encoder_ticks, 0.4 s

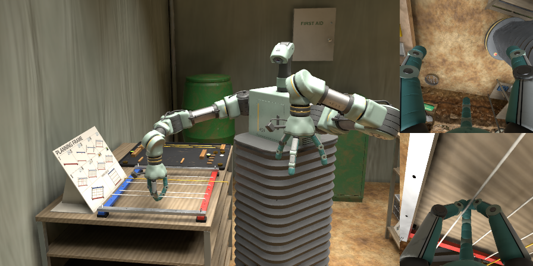R joints 75 31 -82 82 -135 106 -31, 561 -178 49, -1 3 -100, -67 -74 -2, 0, tips 0 -6 147, 6 4 147, -6 4 147. L joints 120 72 -91 108 -132 148 -111, 383 417 327, 0 0 -100, 0 -100 0, 142, tips 0 82 147, 71 -41 147, -71 -41 147. Torso joints 355. Base. Camera 1301 1243 743, -54 -80 -26, -83 56 -2
2904,2404,1119,2984,514,3255,1690,0,0,-6,147,6,4,147,-6,4,147,3410,2865,1013,3272,543,3732,787,142,0,82,147,71,-41,147,-71,-41,147,355,0,0,2048

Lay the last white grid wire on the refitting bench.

2899,2405,1119,2984,513,3249,1691,0,0,0,143,-1,-1,142,1,-1,142,3410,2865,1013,3271,543,3732,786,142,0,82,147,71,-41,147,-71,-41,147,355,0,0,2048
